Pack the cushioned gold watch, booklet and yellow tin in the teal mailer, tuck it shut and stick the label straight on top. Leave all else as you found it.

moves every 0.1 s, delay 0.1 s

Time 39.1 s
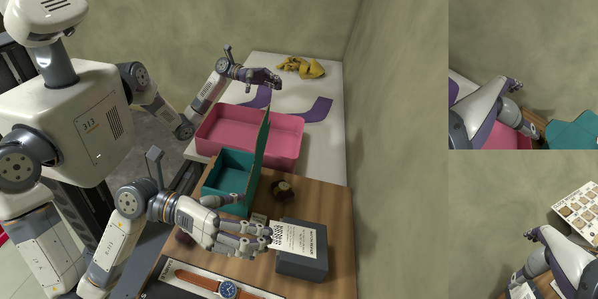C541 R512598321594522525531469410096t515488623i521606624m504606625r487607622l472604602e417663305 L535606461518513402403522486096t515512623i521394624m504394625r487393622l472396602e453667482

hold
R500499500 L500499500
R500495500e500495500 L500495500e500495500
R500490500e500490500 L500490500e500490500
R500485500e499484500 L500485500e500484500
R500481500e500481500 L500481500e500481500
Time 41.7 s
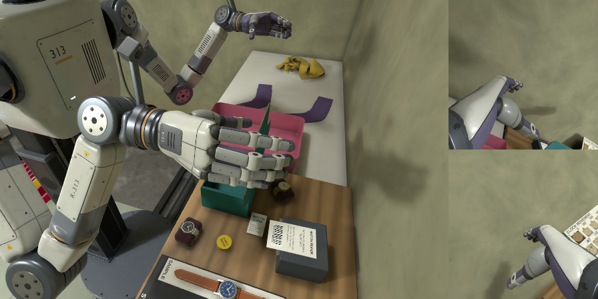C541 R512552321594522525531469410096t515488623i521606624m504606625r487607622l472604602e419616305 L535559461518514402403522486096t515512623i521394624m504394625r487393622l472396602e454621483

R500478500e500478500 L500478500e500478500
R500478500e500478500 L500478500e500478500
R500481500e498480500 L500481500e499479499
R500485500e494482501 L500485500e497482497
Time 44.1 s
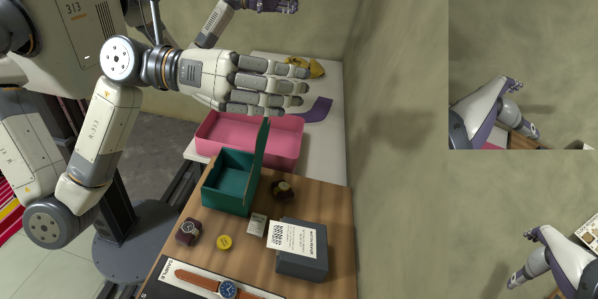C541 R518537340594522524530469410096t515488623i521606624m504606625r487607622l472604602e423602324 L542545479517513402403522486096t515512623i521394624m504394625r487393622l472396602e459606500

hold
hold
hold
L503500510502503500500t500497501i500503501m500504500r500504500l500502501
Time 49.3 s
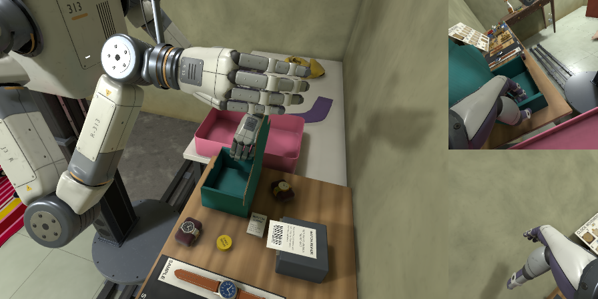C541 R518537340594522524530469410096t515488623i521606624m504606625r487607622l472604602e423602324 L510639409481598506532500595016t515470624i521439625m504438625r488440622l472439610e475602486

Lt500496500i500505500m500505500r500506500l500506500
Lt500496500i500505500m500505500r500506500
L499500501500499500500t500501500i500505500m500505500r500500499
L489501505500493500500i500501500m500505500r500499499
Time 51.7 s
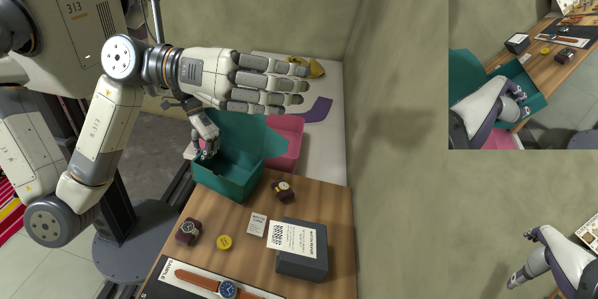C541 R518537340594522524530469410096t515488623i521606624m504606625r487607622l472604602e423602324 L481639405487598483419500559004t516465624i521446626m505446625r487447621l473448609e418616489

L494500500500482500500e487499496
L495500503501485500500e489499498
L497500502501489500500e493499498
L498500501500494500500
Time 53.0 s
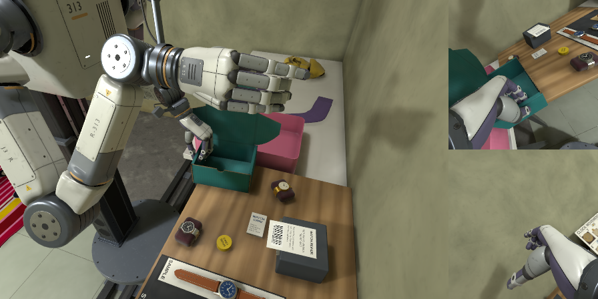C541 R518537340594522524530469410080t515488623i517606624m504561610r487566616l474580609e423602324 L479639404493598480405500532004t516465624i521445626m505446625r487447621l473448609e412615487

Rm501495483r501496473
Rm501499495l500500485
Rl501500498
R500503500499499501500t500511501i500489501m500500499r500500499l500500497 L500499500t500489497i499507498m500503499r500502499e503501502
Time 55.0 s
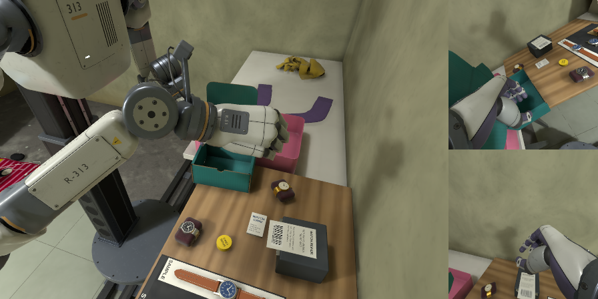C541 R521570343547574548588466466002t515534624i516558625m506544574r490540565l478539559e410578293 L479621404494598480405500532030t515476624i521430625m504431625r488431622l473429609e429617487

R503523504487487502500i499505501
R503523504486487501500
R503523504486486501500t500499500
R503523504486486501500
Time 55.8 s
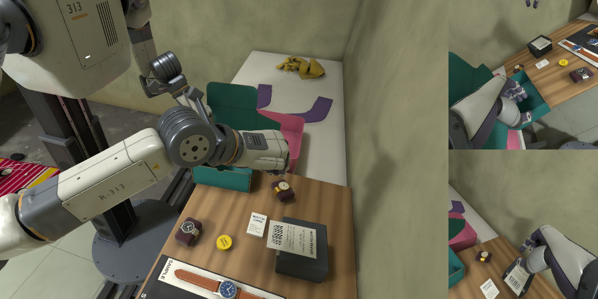C541 R523591346526592529594468515005t515532624i515561625m506544575r490540566l479539560e415573292 L479620404493598480405500532030t515476624i521430625m504431625r488431622l473429609e430617487

R502524504486487501500
R502524505486487501500
R502525505486487501500
R502524505487487499500
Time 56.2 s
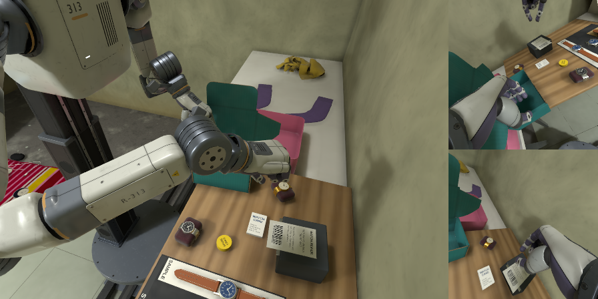C541 R523600347521596516590474536005t515532624i515561625m506544575r490540566l479539560e420573293 L479620404493598480405500532030t515476624i521430625m504431625r488431622l473429609e430617487

R501524505488486495500
R501525504488486493500
R500525503488486492500
R501525503489487492500
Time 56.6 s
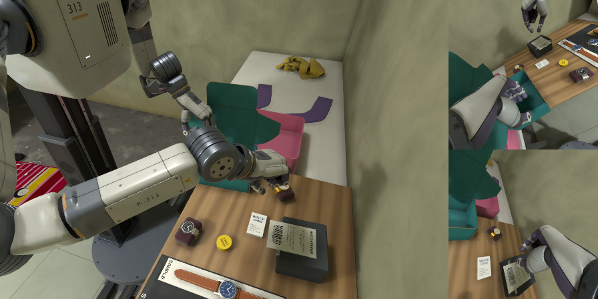C541 R524611348524597501578480560005t515532624i515561625m506544575r490540566l479539560e422574295 L479620404493598480405500532030t515476624i521430625m504431625r488431622l473429609e430617487

R501525504489487492500e501502502
R501525505489487493500
R501525504488487493500
R500525504488486492500
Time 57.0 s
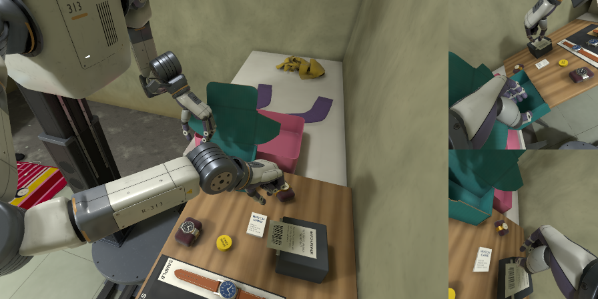C541 R525622350536593491563483576005t515532624i515561625m506544575r490540566l479539560e422576296 L479620404493598480405500532030t515476624i521430625m504431625r488431622l473429609e430617487

R500525503488486492500
R500526503489487493500
R500525503489487493500
R500522503490488493500
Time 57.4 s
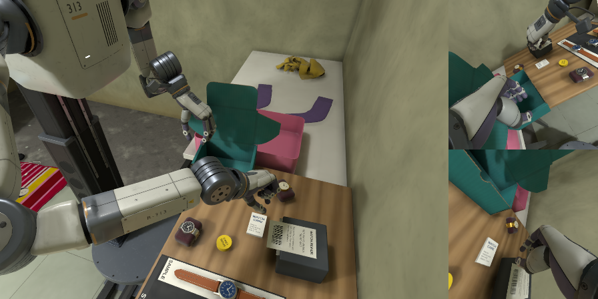C541 R526632351548586484545492589005t515532624i515561625m506544575r490540566l479539560e423578298 L478620404493598480405500532030t515476624i521430625m504431625r488431622l473429609e430617487

R500518502492490494500
R500512502495494497500
hold
hold
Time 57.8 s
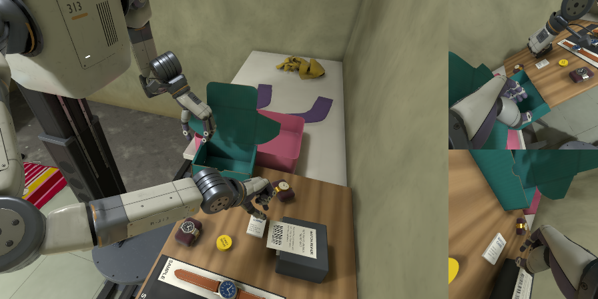C541 R526639352557580482532499595005t515532624i515561625m506544575r490540566l479539560e424579299 L479620404493598480405500532030t515476624i521430625m504431625r488431622l473429609e430617487

R500499500500500500500
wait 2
R502508499
R504516498
R506523498
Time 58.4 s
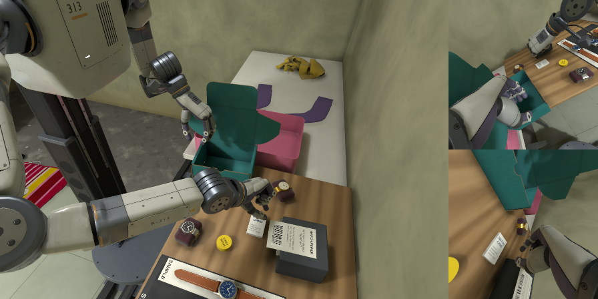C541 R527640352557580481531500595005t515532624i515561625m506544575r490540566l479539560e424579299 L478620404493598480405500532030t515476624i521430625m504431625r488431622l473429609e430617487

R507525498
R507524498
R506519498
R499514500
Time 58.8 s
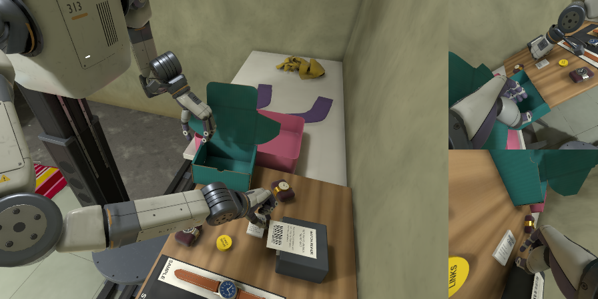C541 R529650351557580481531500595005t515532624i515561625m506544575r490540566l479539560e427582303 L479620404493598480405500532030t515476624i521430625m504431625r488431622l473429609e430617487

R492509503
R485504505
R481501506
R479501506
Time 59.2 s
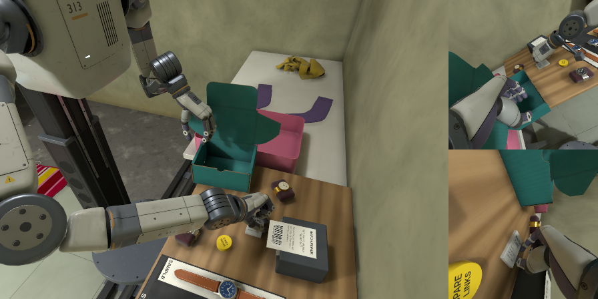C541 R527654352557580481531500595005t515532624i515561625m506544575r490540566l479539560e426584304 L479620404493598480405500532030t515476624i521430625m504431625r488431622l473429609e430617487

R480500506
R488494504
R496487501i500501500
R502475499
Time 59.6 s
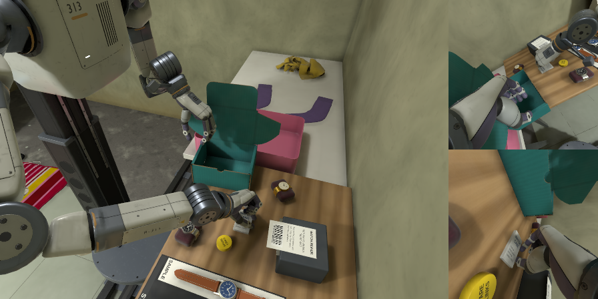C541 R520654354557580481531500595005t515532624i515561625m506544575r490540566l479539560e420585302 L478620404493598480405500532030t515476624i521430625m504431625r488431622l473429609e430617487

R502466500
R501466500
R500474500
R500486500
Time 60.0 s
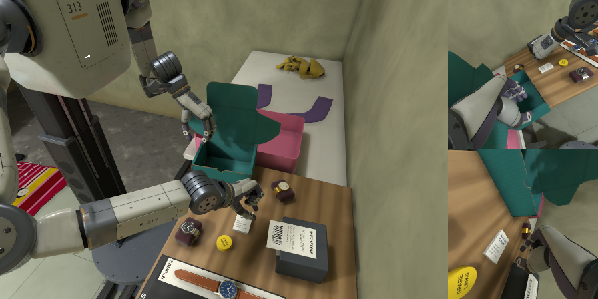C541 R520641354557580481531500595005t515532624i516561625m506544575r490540566l479539560e419582299 L479620404493598480405500532030t515476624i521430625m504431625r488431622l473429609e430617487

hold
hold
hold
hold
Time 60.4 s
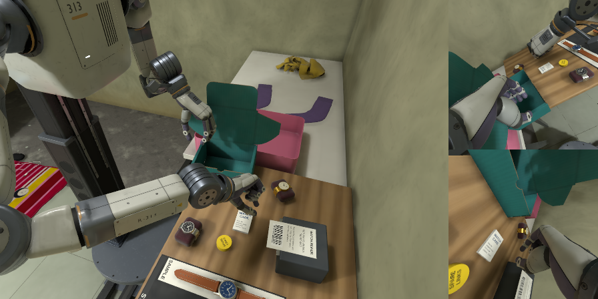C541 R520638354557580481531500595005t515532624i516561625m506544575r490540566l479539560e419580298 L479620404493598480405500532030t515476624i521430625m504431625r488431622l473429609e430617487

Rt500495501i499506502
Rt500482503i499521503
Rt500468501i499532500
Rt501465498i500536496
Rt500472496
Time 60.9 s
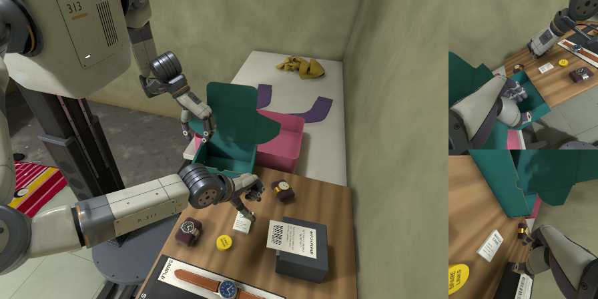C541 R520638354557580481531500595041t515509627i514587627m506544575r490540566l479539560e419580298 L479620404493598480405500532030t515476624i521430625m504431625r488431622l473429609e430617487

hold
hold
hold
hold
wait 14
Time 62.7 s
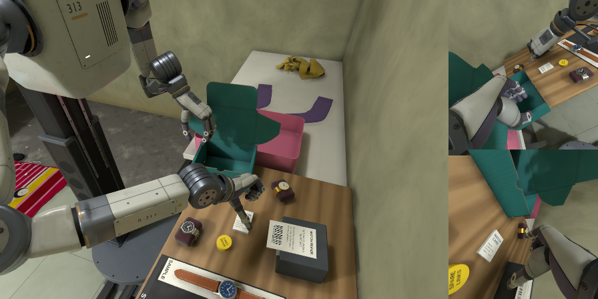C541 R520638354557580481531500595071t515488623i515605624m506544575r490540566l479539560e419580298 L479620404493598480405500532030t515476624i521430625m504431625r488431622l473429609e430617487

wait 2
Rt500501501i500498501 L501499499t500501500i500499500m500498500r500498500l500498500
R500500501501503501500t500511501i500483499 L504494492t500502500
R499500501502507503500t500512501i500483498 L509487484r500498500e525502479
R499501501503512505500t500513501i500487495 L517477476i500499500e550498473
R500501501504515507500i500494493 L524470473e569490472
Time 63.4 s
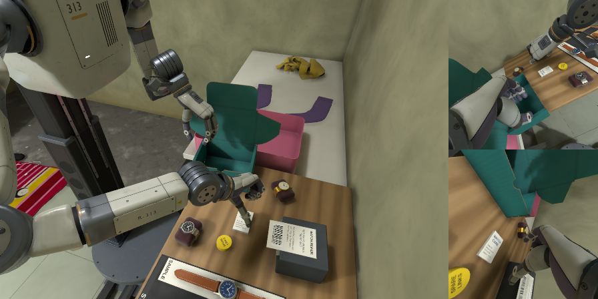C541 R519638354555581480536499593056t515495624i515590624m506544575r490540566l479539560e418582299 L480618401493598480405500532033t515477624i521429626m504429625r488429622l473427609e434617482

R500501501505517507500t500504499i500495493 L531464477e576481475
R500501501505517507500t500501497i500497493 L535462486e574473484
R499500502505516507500t500505493i500499496 L536460495e562471489
R499499502505516507500t500505492 L536460502e552470494
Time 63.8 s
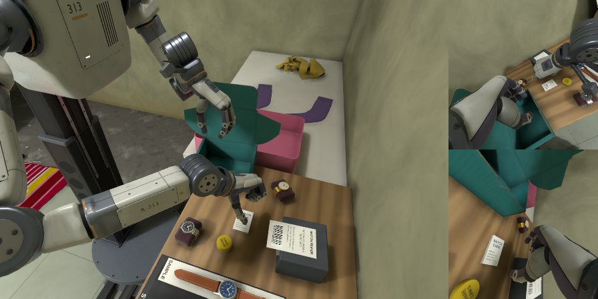C541 R519639354539588474558498581043t515504624i515582614m506544575r490540566l479539560e418587303 L494602392493598481405500532034t515478624i521429626m504429625r488428622l473427609e463611473

R499500501505517507500t500504493 L534461508e544470499
R499501501505517507500t500503495i500499500 L534460513e536473501
R499501501506516506500t500503501i501496500m500500498r500500499l500500499 L533460517e529475502
R499501500507516505500t500500499i501500500m500500499l500501500 L531462520e531469513
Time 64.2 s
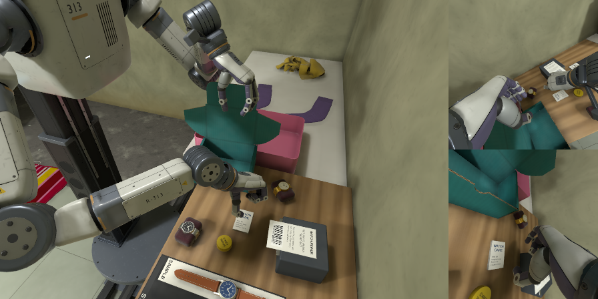C541 R518639355523594474576499565037t515511615i515582613m506544575r490540566l479539560e419592307 L508585396493598480405500532034t515478624i521429626m504429625r488428622l473427609e482598471

R499501500507516504500t500500497i500501500 L527465527499499500500e532463532
R499500500507517504500m500500501l500500501 L524470536498498500500e526462548
R498501501507517504500r500500501 L522480542495496501500e512467562
R498500501508517504500 L521492544493494501500e497475568
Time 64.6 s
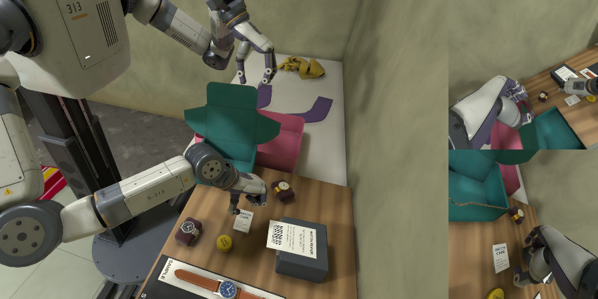C541 R517640354513597479588498548037t515511613i515582613m506544574r490540566l479539560e419595311 L518573405493598479405500531034t515478624i521429626m504429625r488428622l473427609e494584482

R498501500508516504500 L522505540489492501500e481492562
R498501500508516503500 L523515536487490501500e469508552
R499501499508516502500 L524522533486489502500
R498501499508517501500 L525524533486488502500
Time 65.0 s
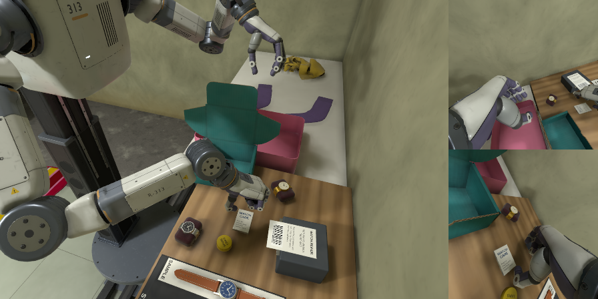C541 R516640355504599488597499525037t515511613i515582613m506544574r490540566l479539560e418599315 L527573422495593465402502520034t515478624i521429626m504429625r488428622l473427609e489580507

R498501500508517500500 L526525533485488501500
R497502500508516500500 L525524533485488501500
R497501500509516500500 L525524533486488501500
R497501500509516500500 L523524530486488501500
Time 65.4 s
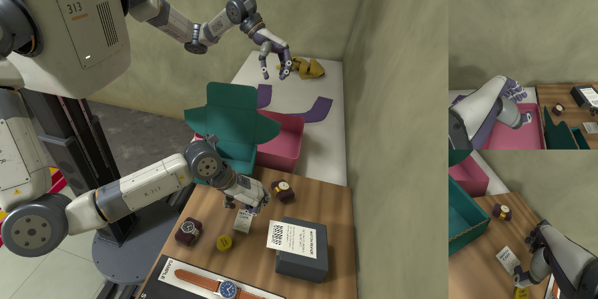C541 R514640355502600501600498499037t515511613i515582613m506544574r490540566l479539560e415603319 L539584436501583444400502501034t515478624i521429626m504429625r488428622l473427609e472585521

R498502499508517499500 L517526522486488500500
R498502499508516499500 L509528512486488499500
R497502500507513500500 L502529502486488498500
R498500499505510500500 L497529495486488497500
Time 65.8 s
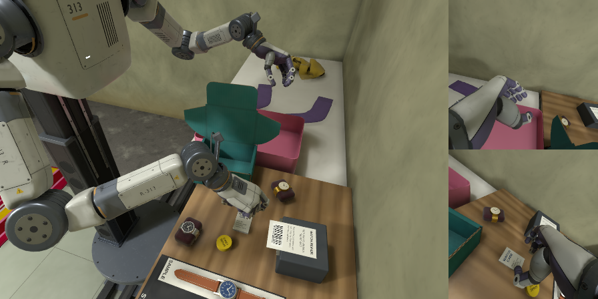C541 R514641356504599513597499475037t515511613i515582613m506544574r490540566l479539560e411607324 L546594444512569429401500484034t515478624i521429626m504429625r488428622l473427609e458592524

L495524492489490498500
R500500500501502500500 L495518494492493498500
L498509497496496499500
hold
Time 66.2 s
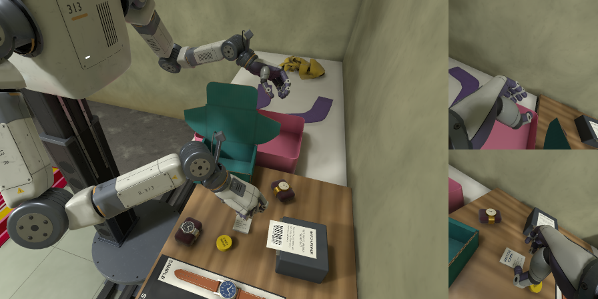C541 R513641356505598516595500469037t515511613i515582613m506544574r490540566l479539560e410608326 L545603441523558422404500472034t515478624i521429626m504429625r488428622l473427609e445603516

hold
hold
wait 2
L500499499
hold
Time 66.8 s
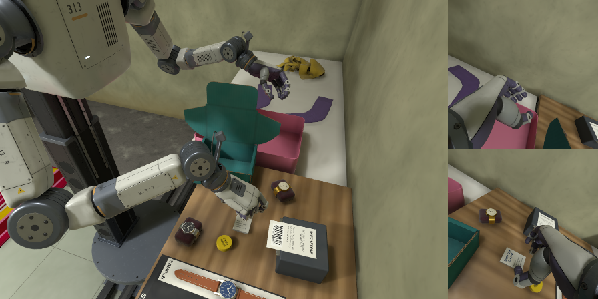C541 R513641356505599516595500469037t515511613i515582613m506544574r490540566l479539560e410608326 L545603441523558422404500471034t515478624i521429626m504429625r488428622l473427609e444604515

hold
hold
R500507500
R500515500
R500523500
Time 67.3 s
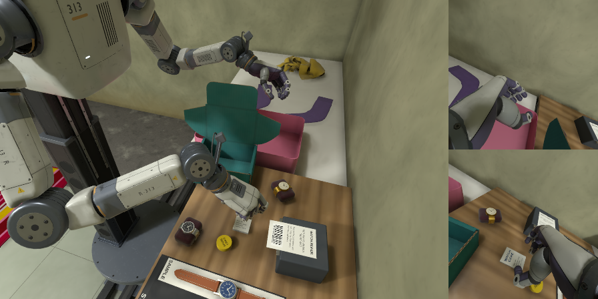C541 R513643356505599516595500469037t515511613i515582613m506544574r490540566l479539560e410608326 L545603441523558422404500471034t515478624i521429626m504429625r488428622l473427609e445604515

R501527500
R501526500
R500521500
R500515500e498500500
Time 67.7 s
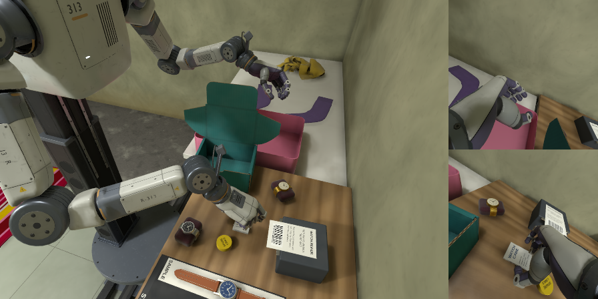C541 R514653356505599516595500469037t515511613i515582613m506544574r490540566l479539560e409609329 L545603441523558422404500471034t515478624i521429626m504429625r488428622l473427609e445604515

R500511500
hold
hold
R500500500
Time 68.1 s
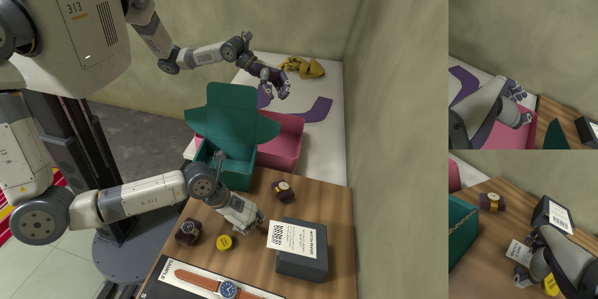C541 R514657356505599516595500469037t515511613i515582613m506544574r490540566l479539560e408610329 L545603441523558422404500471034t515478624i521429626m504429625r488428622l473427609e445604515

hold
Rt501506494i501494494
R500501500t502512494i502488495
R500502501i502489496
R500503501t500501500i500499499r500500499l500500499
R500504501t500503498i501497498m500500498r500500498l500500498
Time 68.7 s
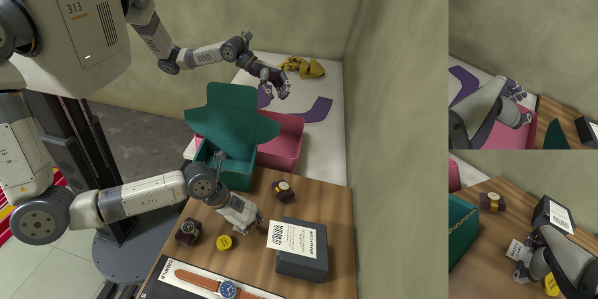C541 R514657356505599516595500469020t517522607i517571608m506544574r490540566l479539560e408610329 L545603441523558422404500471034t515478624i521429626m504429625r488428622l473427609e444604515

R500504500t500501499i500498499m500500499r500500499l501500500
R500505500500499499500t500502499i500497500m500500501r500500501
R500505500t500500501i500500501m500500501r500500501l500500501
Rt500502500i500498500m500500499r500500499l500500499
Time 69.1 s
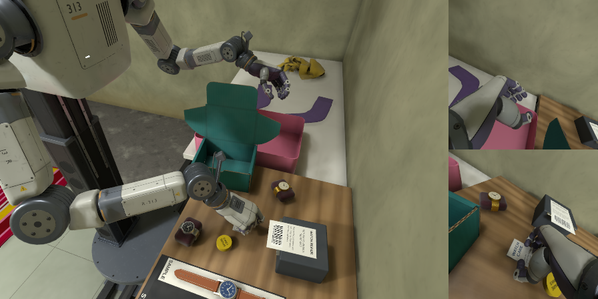C541 R514658356506598516595499470018t517523605i517569607m506544574r490540566l479539560e408610329 L545603441523558422404500471034t515478624i521429626m504429625r488428622l473427609e444604515

Rt500505500i501496499m500500497r500500497l500500497
Rt500506500i501494499m500500497
R500501500i500496499m500500497r500500497l501501497
R500495499t500502501i500500501m500500497r500500497
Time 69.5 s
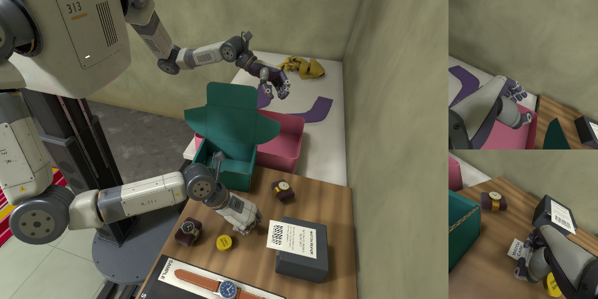C541 R514658356506598516595499470012t517527604i518565606m506544571r490540563l479539557e408610329 L544603441523558422404500471034t515478624i521429626m504429625r488428622l473427609e444604515

R501483499t500496502i499506502m500500502r500500502l500500502
R501473500m500500504r500501504l500500503
R500476500
R499489500i500501500m500500502r500500502l500500502
